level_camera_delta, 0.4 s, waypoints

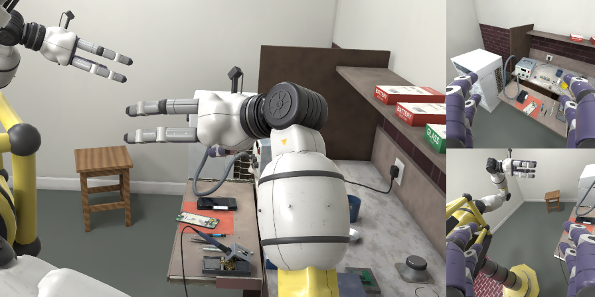R -88 352 973, -66 38 64, 75 34 57, 202, tips 29 -117 235, 29 116 235, -29 116 235, -29 -116 235. L -362 317 1535, 83 38 42, 47 -6 -88, 202, tips 29 117 235, 29 -117 234, -29 -117 234, -29 117 234. Camera 920, 2 37 93, 100 -4 0

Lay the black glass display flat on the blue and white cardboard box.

R500500500 L515511524490503501478t500486500i500516500m500516500r500484500
